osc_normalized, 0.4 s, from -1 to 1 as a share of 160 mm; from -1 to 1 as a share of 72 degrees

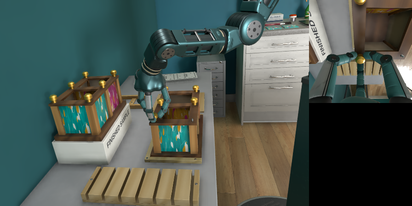R 141 497 156, -1 0 -100, -89 -46 1, 21, tips 0 -19 152, 15 9 151, -17 10 152. Base. Camera -560 735 525, 86 -30 -40, -37 -92 -11

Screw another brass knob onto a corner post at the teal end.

[0.004, 0.005, 0.002, 0.001, -0.004, -0.594, 0.72, 0.000, -0.039, 0.011, 0.043, 0.021, 0.018, -0.050, 0.034, 0.020, 0.000, 0.000, 0.000]
